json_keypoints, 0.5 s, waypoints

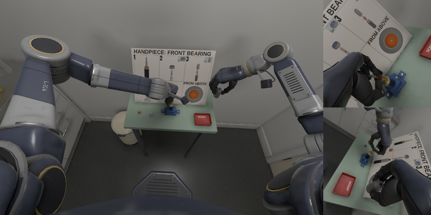R 499 -239 199, 0 0 -100, 17 98 0, 19, tips 15 31 124, 22 64 125, 4 65 125, -12 60 122, -27 61 109. L 501 -27 110, 0 0 -100, -90 43 0, 5, tips 18 -32 106, 18 -60 108, 6 -43 69, -10 -40 61, -21 -40 55. Base. Head 3 58. Camera 103 2 689, 52 3 -85, 5 -100 0
{"right": {"points": [498.9, -238.8, 318.7, 495.5, -258.1, 198.7, 502.2, -220.0, 198.7], "thumb": [15.2, 30.7, 123.7], "index": [21.7, 64.3, 125.2], "middle": [3.9, 64.6, 124.7], "ring": [-12.4, 59.7, 121.8], "little": [-27.1, 61.4, 109.3]}, "left": {"points": [501.0, -26.9, 230.5, 489.3, -21.3, 110.5, 512.1, -32.2, 110.4], "thumb": [18.3, -31.7, 106.3], "index": [18.4, -60.5, 108.3], "middle": [6.2, -43.4, 68.8], "ring": [-9.8, -40.3, 60.8], "little": [-20.7, -40.0, 54.8]}, "base": [0.0, 0.0, 0.000], "head": [0.048, 1.018]}

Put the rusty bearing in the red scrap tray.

{"right": {"points": [499.0, -238.9, 318.7, 496.8, -251.0, 198.8, 501.1, -227.2, 198.7], "thumb": [16.4, 44.9, 119.4], "index": [20.8, 55.1, 122.4], "middle": [4.3, 58.3, 122.2], "ring": [-12.4, 59.6, 121.8], "little": [-27.0, 61.3, 109.3]}, "left": {"points": [501.2, -27.0, 255.3, 491.9, -22.5, 135.3, 510.0, -31.1, 135.3], "thumb": [17.8, -35.4, 104.2], "index": [19.3, -54.7, 105.4], "middle": [6.2, -43.4, 64.4], "ring": [-9.8, -40.8, 57.3], "little": [-20.9, -40.5, 52.6]}, "base": [0.0, -0.1, 0.000]}
